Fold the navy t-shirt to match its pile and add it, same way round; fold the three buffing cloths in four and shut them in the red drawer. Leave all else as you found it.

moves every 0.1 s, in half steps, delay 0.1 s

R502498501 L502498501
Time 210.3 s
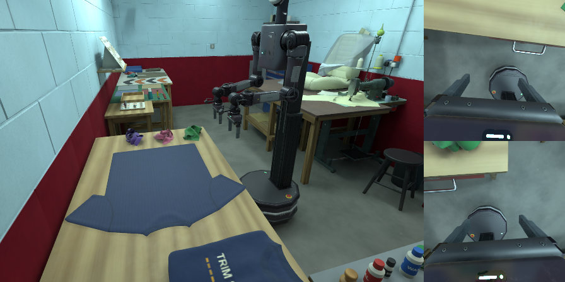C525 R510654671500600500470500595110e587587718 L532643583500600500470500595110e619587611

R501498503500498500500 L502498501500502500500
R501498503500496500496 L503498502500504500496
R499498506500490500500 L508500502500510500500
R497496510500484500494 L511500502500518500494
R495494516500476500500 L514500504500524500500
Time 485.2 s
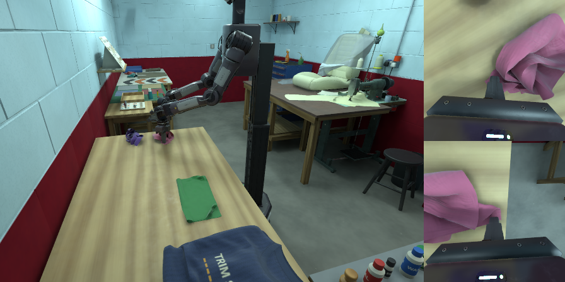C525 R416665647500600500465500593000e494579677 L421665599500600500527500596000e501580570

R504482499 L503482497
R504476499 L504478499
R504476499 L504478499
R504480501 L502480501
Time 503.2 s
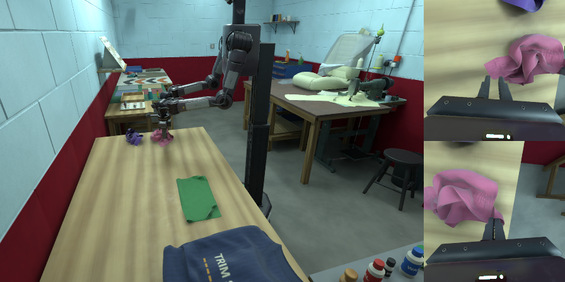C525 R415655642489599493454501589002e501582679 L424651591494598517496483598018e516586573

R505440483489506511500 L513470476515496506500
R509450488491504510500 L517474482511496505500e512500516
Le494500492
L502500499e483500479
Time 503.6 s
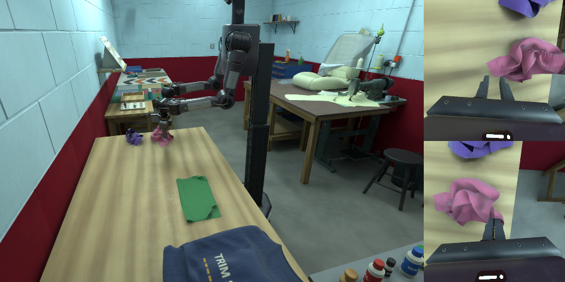C525 R416646639483598488456503590002e507584678 L426647587490597524494476597023e520586575

Le480498476
Le480498474
R503476495497502503500 L506490491506498502505e490498489
R510436486491506510500 L518472478515496506500e505500520
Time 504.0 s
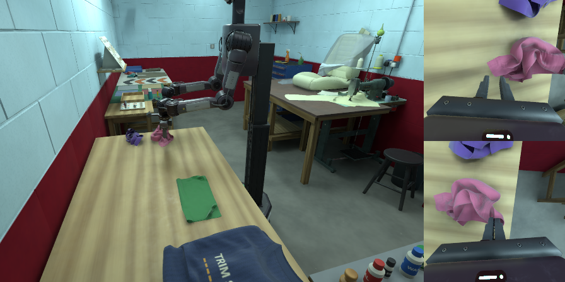C525 R415646640483598488456504590002e506584679 L425647587490597523494476597023e517586570

R510432484491506512500 L521470477515496506500e504498524
R508466494 L514486487e492498492
L501496496e481500462
L496500499500500500500e481500449
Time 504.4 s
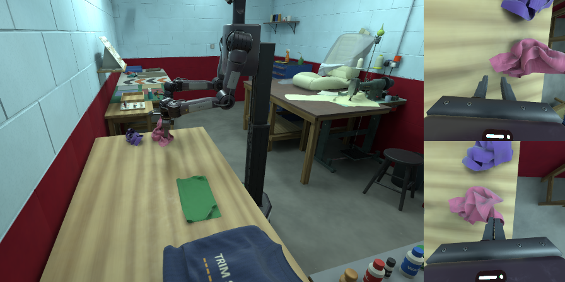C525 R417636637476596483459505591002e512586676 L429643583486594531493468594028e518586573

R498500499 Le484498444
Le485494442
L506498500e485492440
Le484488438
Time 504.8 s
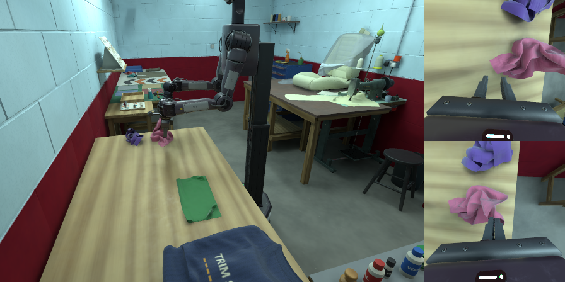C525 R416636637476596483459506591002e511586676 L428643583486594530493468595028e515586561

Le482484437
Le479480438
Le479478440
Le476474442
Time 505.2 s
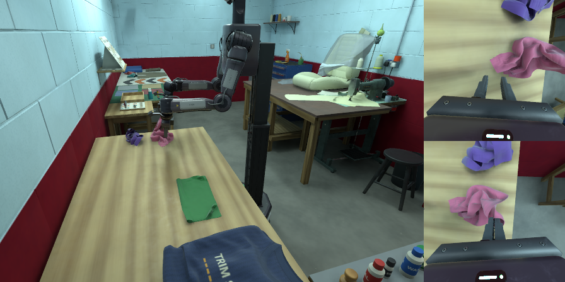C525 R416636637476596484459505591002e511586676 L428643583486594530492468595028e513583547

Le475472446
Le474468450
Le473466453
R502490499498502501500 L505496497502500501506e478464453
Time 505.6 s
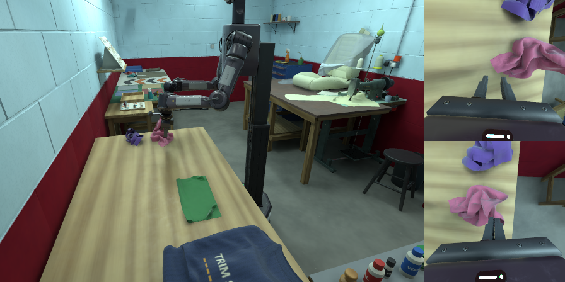C525 R416636637476596484459505591002e511586676 L428643583486594530493468595028e508577535

R505452489492504508500 L512484485509498505500e506472448
R507424483488504513500 L519472476515496506500e531484454
R508446488e502500494 L517478482511496505500e523492475
R505482495497502503500e476496520
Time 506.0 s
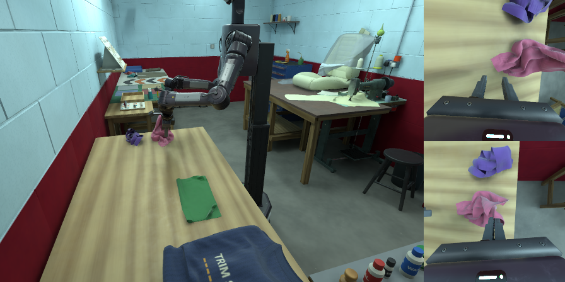C525 R416627635471593479460508591002e515587673 L430640580483592536492463592034e510571523

Re467494530
Re467492530
Re466488534
Re463486538
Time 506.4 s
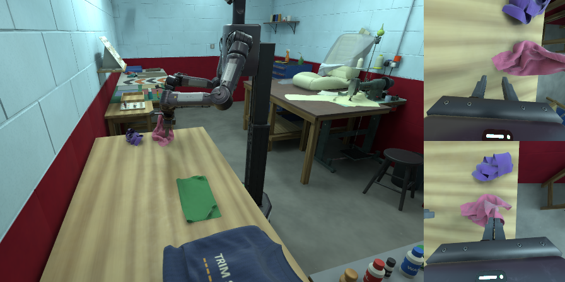C525 R417625635469593478461508592002e510586679 L431639579482591537491461592034e511571522

Re461482543
R504498501500500500500e458478547
R501498502e458474547
Re458472547
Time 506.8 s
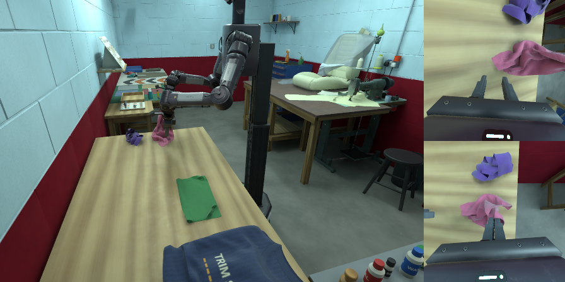C525 R417625634469593479461508592002e503582689 L431639579482591537491461592034e511571522

Re458468547
Re458464547
Re459460543
Re459456539 L502498501
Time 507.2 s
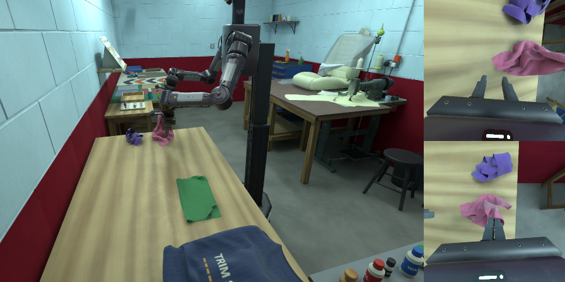C525 R417625635469593479461508592002e495576700 L431639579482591537491461592034e511571522

Re460454535
R502498501e461454531
Re462452527
Re463450523
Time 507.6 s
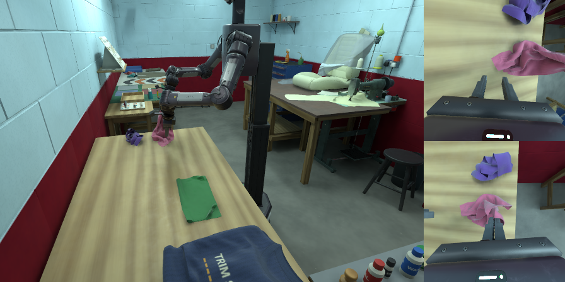C525 R417625635469593479461508592002e486566708 L431639579482591537491461592034e511571522

Re464450519
R502496501e465450513 L504498499500500500504
R504466493495502505500e481460518 L509488490505498503500
R508428486489504511500e500476525 L515478481515496506500
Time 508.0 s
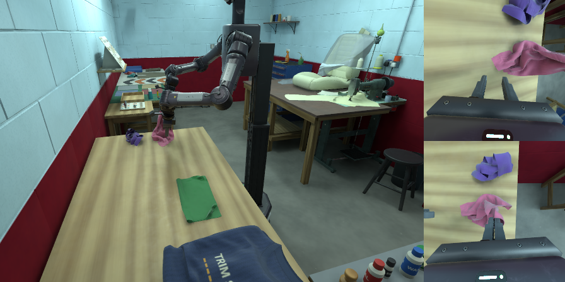C525 R417625634469593479461508592002e479555713 L431639579482591537491461592034e511571522

R512410480487504517500e508486525 L523472477519496507500
R510406478487504519500e508488523 L523472477517496507500
R508408477485504519500e507486521 L520474479517494507500
R507408481485504519500 L518476480517494505500
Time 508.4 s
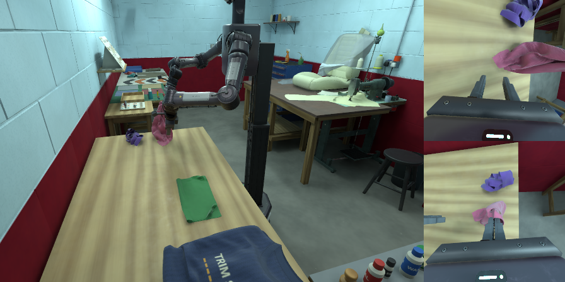C525 R418607630458586471463512592002e480551719 L434634574476585547491450586038e520568516

R507406481485504519500 L518478480517496505500
R508406479487504519500 L518478480517496505500
R510404478487502519500 L519480482517494505500
R510402478485502519500 L519482482517494507500
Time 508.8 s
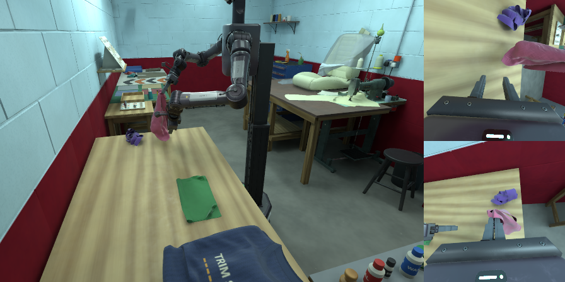C525 R420587626446576464463517591002e481548722 L438629570471577556490439578038e529565511

R512402480485504519500e487482501 L521482485517496507500
R511404482487504519500e482480497 L518484486515496504500
R509416484488502515500e483484493 L515486490514496504500
R508430486491502512500e484488491 L513490491511496505500
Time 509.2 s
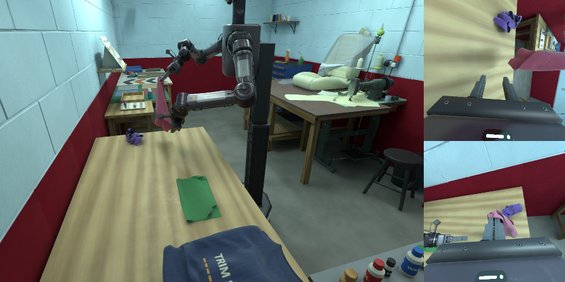C525 R422566621435563458462522590002e479544722 L442626566466569565489429570038e537563509

R506450491493502511500 L510494494507498504500
R505468495 L507496498504498501500
R504484499497500503500
L503498503502500501500
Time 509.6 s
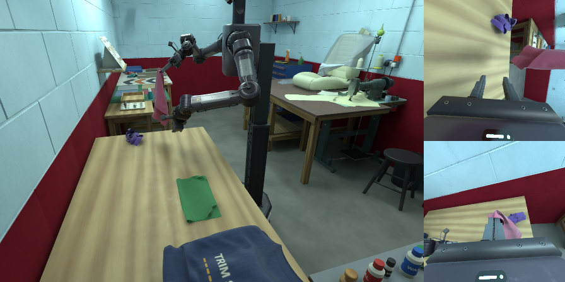C525 R423554618430556455462524589002e476542720 L444624564463564568490425565038e541562508

hold
hold
hold
hold
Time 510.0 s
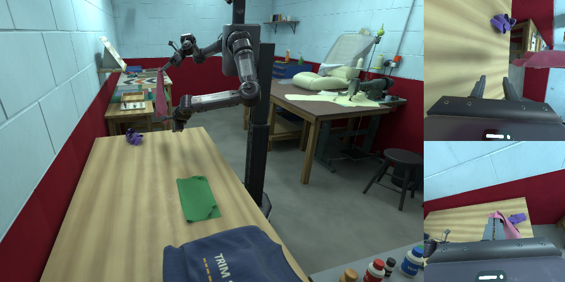C525 R423554618430555455461524589002e476542721 L444624564463563568490424564038e542562508

hold
R503498505 L501498504
hold
L503498503
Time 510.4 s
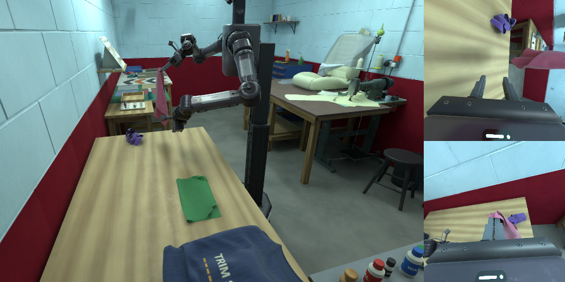C525 R423554618430555455461524589002e476542721 L444624564463563568490424564038e542562509

hold
hold
hold
hold
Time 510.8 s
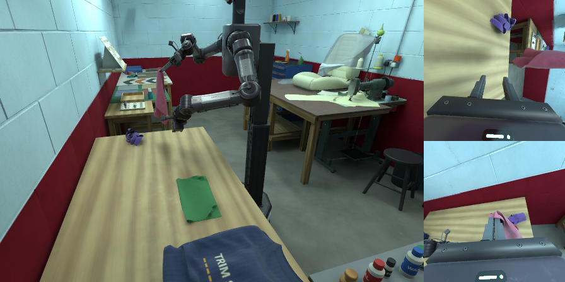C525 R423554619430555455461524589002e476542721 L444624564463563568490424564038e542562509

hold
hold
hold
hold
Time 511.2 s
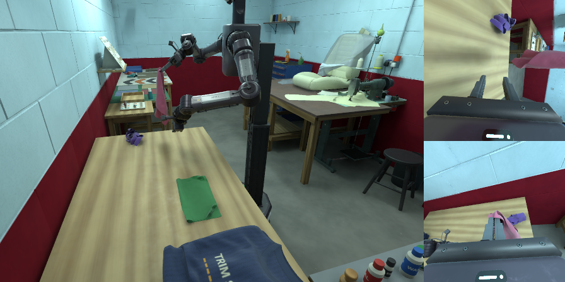C525 R423554619430555455461524589002e476542721 L444624564463563568490424564038e542562509

hold
hold
hold
hold
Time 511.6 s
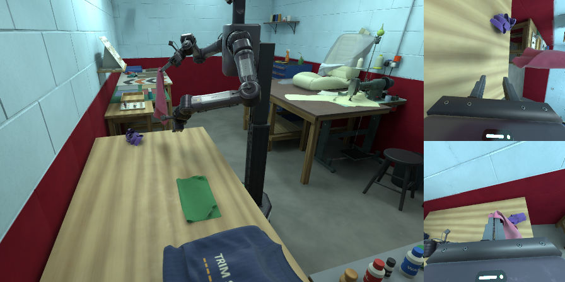C525 R423554619430555455461524589002e476542721 L444624564463563568490424564038e542562509

hold
hold
hold
hold
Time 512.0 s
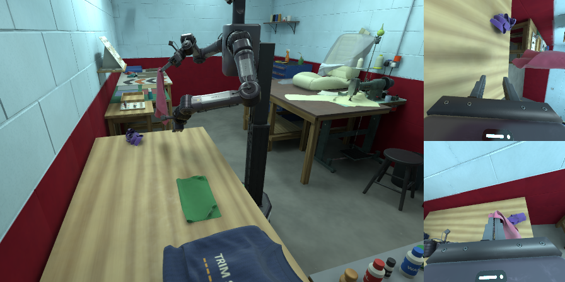C525 R423554619430555455461524589002e476542721 L444624564463563568490424564038e542562509

hold
hold
hold
hold
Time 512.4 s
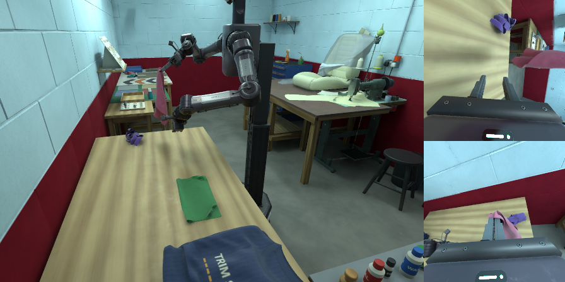C525 R423554619430555455461524589002e476542721 L444624564463563568490424564038e542562509

hold
hold
hold
hold
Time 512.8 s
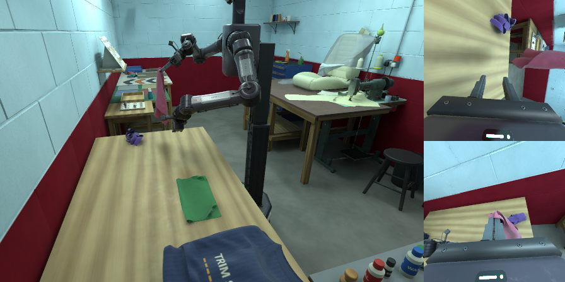C525 R423554619430555455461524589002e476542721 L444624564463563568490424564038e542562509

hold
hold
hold
hold
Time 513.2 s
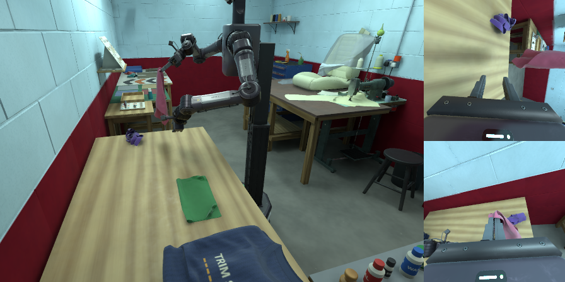C525 R423554619430555455461524589002e476542721 L444624564463563568490424564038e542562509

hold
hold
hold
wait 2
L503498503501498498500
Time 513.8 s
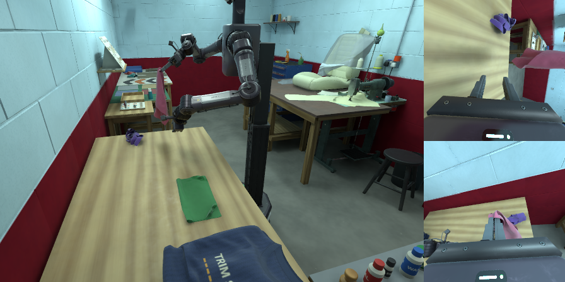C525 R423554619430555455461524589002e476542721 L444624564463563568490424564038e542562509

L503498503503496495500
L505498503508494492500
L505496503511492489500
L509496506514488485500
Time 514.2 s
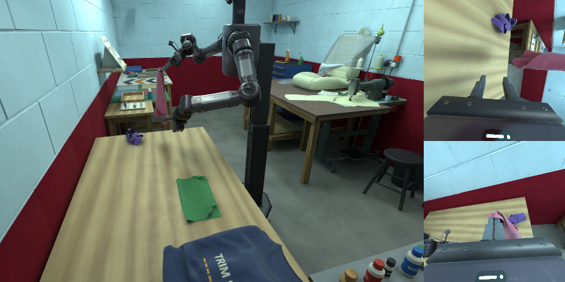C525 R423554619430555455461524589002e476542721 L444624565464562569485423562038e542563509

L508496508517484482500
L510498511520482479500
L507496512520484479500
L507496514520484479500
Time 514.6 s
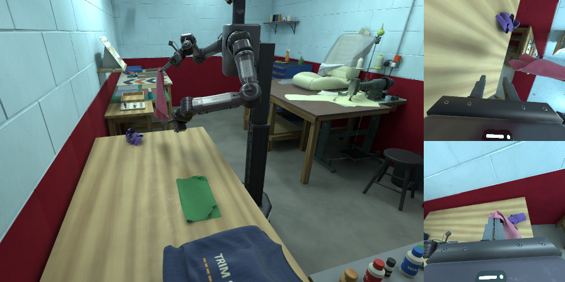C525 R423554619430555455461524589002e476542721 L445624566464558573468419548038e543565511

L504496516520482479500
L505498518520482479500
L504496518520484479500
L504496518520484480500
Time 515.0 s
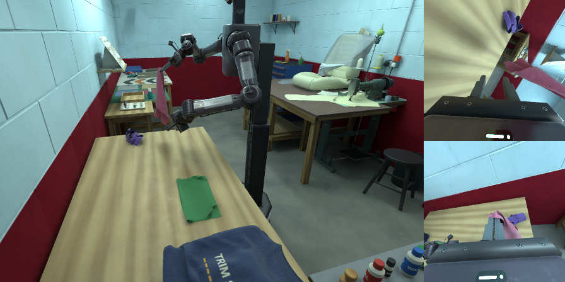C525 R423554619430555455461524589002e476542721 L446623569463552577449419530038e544568515

L503496519520484480500
L503496521520484479500
L501494521520482479500
L501496521520482479500
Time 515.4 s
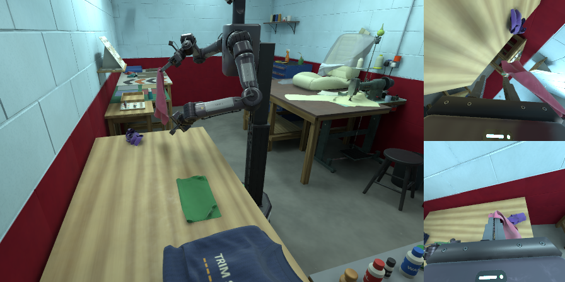C525 R423554619430555455461524589002e476542721 L446623573461546580434426510038e545571519

L500498523520484479500
L500496523520484480500
L498496522520482480500
L498496524520482479500
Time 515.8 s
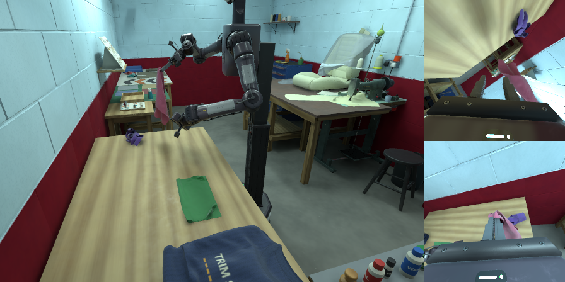C525 R423554619430555455461524589002e476542721 L446622578458540581423437490038e547575524

L497496526520484479500
L497498526520484479500
L497498526520482479500
L497496526520482480500
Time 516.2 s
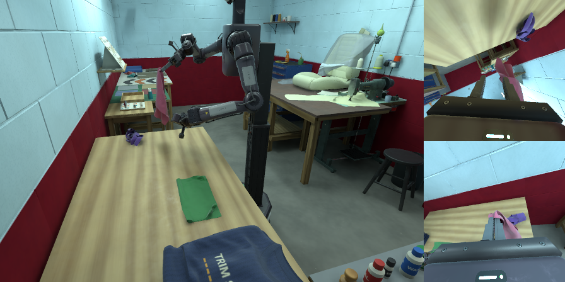C525 R423554619430555455461524589002e476542721 L445622583453534581416454471038e549578531

L496496524517484482500
L498498514511490489500
L501498504
hold
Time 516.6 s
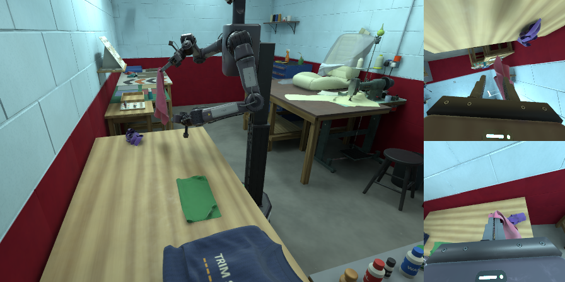C525 R423554619430555455461524589002e476542721 L444621587448530580415470456038e552581537

hold
hold
hold
L498498514509494490500
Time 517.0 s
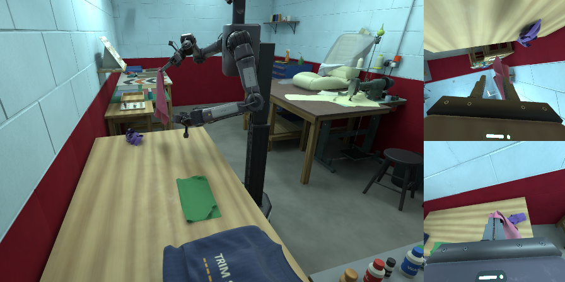C525 R423554619430555455461524589002e476542721 L444621587448530580415470456038e552581537

L496498524517486482500
L493498527520482479500e505518551
L493498527520484479500e500524583
L493496527519486482500e491524601
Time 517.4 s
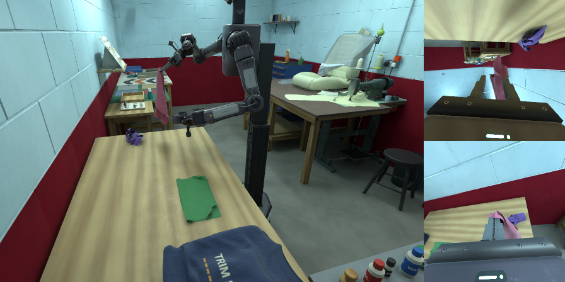C525 R423554619430555455461524589002e476542721 L442621592444528578417488445038e553583543

R502498501 L492496531518488488500e485516593
L491496535514496495500e482510559
L491496541510502503500
L488496544509504506500
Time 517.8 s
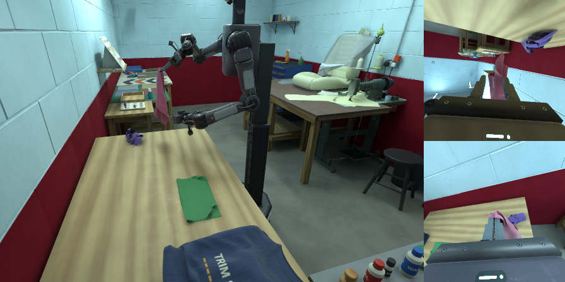C525 R423554619430555455461524589002e476542721 L440621599441522578420500440038e550587562

L487496548511504507500
L488496553510504509500
L488496553510504509500
L488494546509504506500
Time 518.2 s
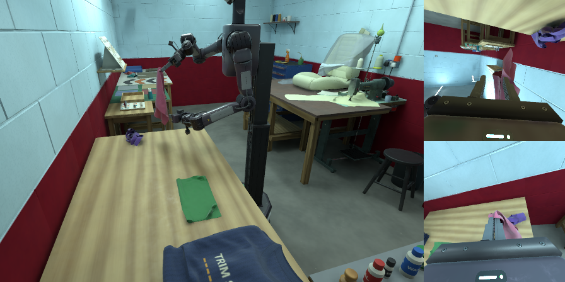C525 R423554619430555455461524589002e476542721 L437620610443513581418500442038e546588566

L490494543509504506500
L489496534507504506500
L486498527505506503500
L480498521504506501500
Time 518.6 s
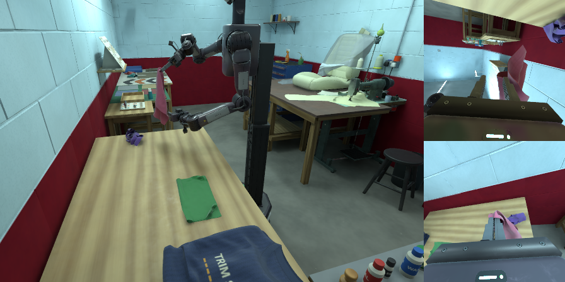C525 R423554619430555455461524589002e476542721 L434620619445505583416500445038e541588568

L475500516502506501500
L475500508499506502500
L477500500499506502500
L480498497500506500500
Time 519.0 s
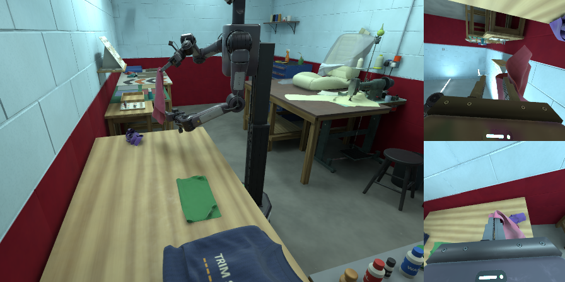C525 R423554619430555455461524589002e476542721 L428620622449504586414500449038e533588567

L483498495500506500500
L485498496500504500500
L487498494500504500500
L493498496
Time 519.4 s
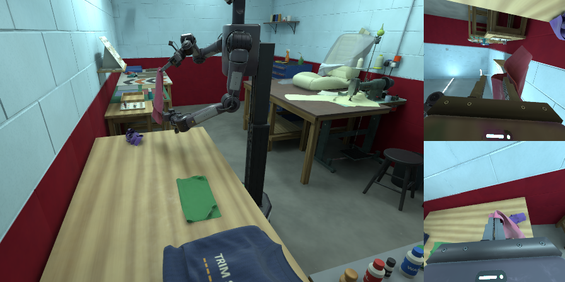C525 R423554619430555455461524589002e476542721 L423620621452503588412500452038e525588565

L496498499
L500498500
hold
hold
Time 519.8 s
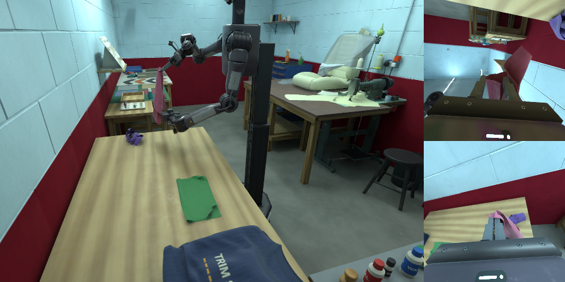C525 R423554619430555455461524589002e476542721 L422620621453504588412500453038e523588564

hold
hold
L502498499
L503498497
hold
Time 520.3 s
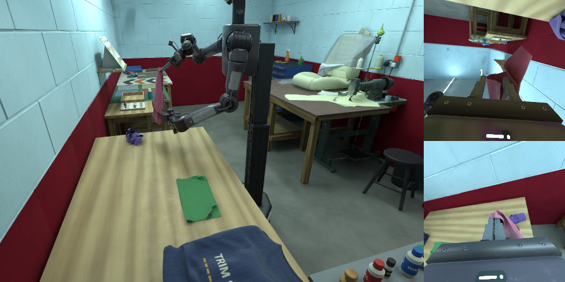C525 R423554619430555455461524589002e476542721 L422620621453504588412500453038e523588564

hold
hold
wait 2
L498500499
L491498502
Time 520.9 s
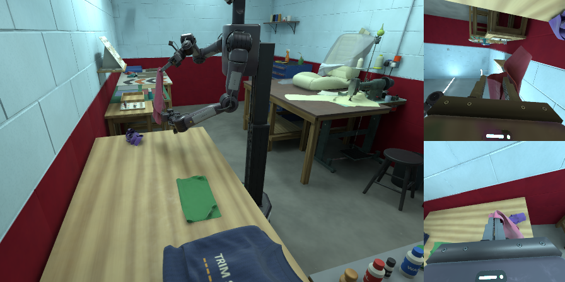C525 R423554619430555455461524589002e476542721 L422620621453504588412500453038e523588563

L485492517
L481486530
L485476533
L490472528
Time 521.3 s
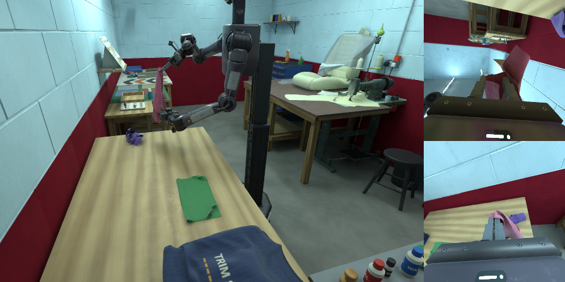C525 R423554619430555455461524589002e476542721 L419618624453503588412500453038e520587565

L498480516
hold
hold
L501498498
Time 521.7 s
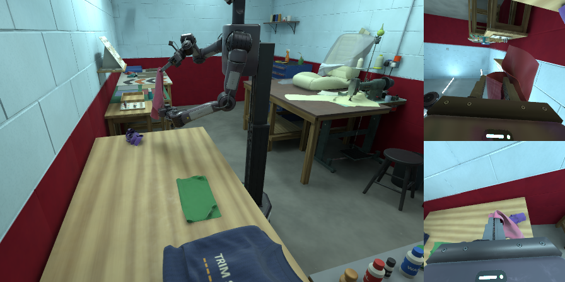C525 R423554619430555455461524589002e476542721 L417615628453504588412500453038e520587568

hold
hold
hold
hold
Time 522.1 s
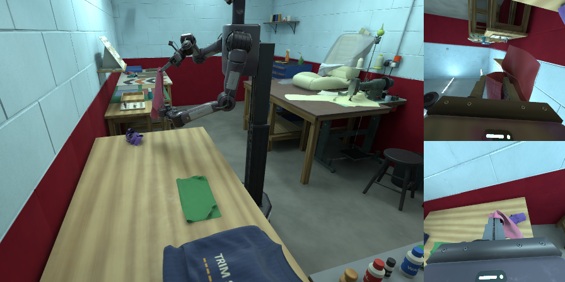C525 R423554619430555455461524589002e476542721 L417615628453504588412500453038e520587568

hold
hold
L502498499
hold
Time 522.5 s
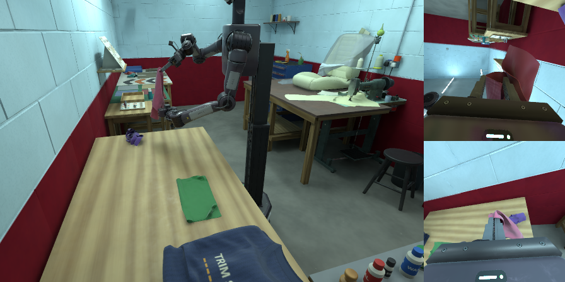C525 R423554619430555455461524589002e476542721 L417615628453504588412500453038e520587568

hold
L502498499500500500475
L499496498
L495494495500500500462
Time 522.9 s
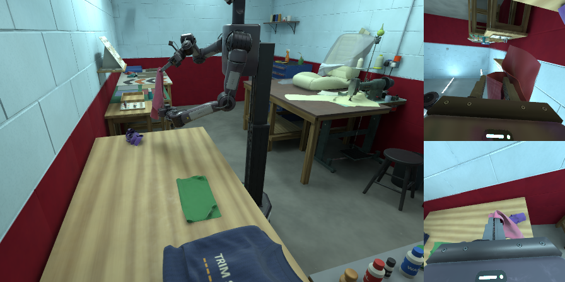C525 R423554619430555455461524589002e476542721 L417615628453504588412500453038e520587567

L491496494
L493498494
L497498497
hold
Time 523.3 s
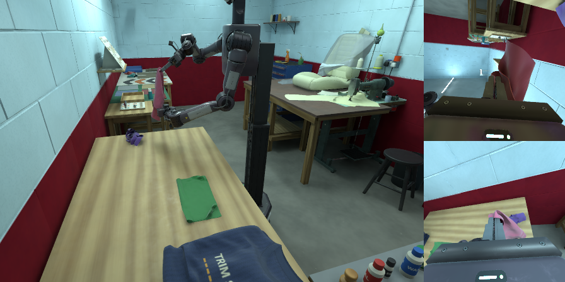C525 R423554619430555455461524589002e476542721 L415614627453504588412500453002e518587567

hold
hold
hold
hold
